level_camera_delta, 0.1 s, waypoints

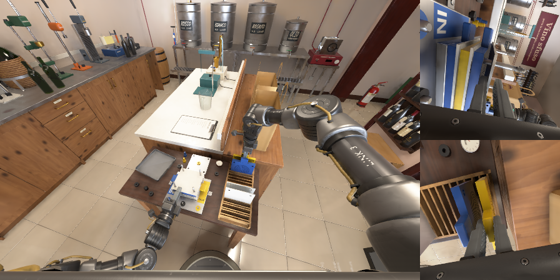R 202 636 502, 0 100 0, 26 0 96, 13. L -156 694 314, 28 9 96, 2 -100 9, 11. Base. Head 0 46. Camera 1616, 0 72 70, 100 0 0

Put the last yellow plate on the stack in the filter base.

R500490500500502500487 L498500496501500499500 B501500500 E496500
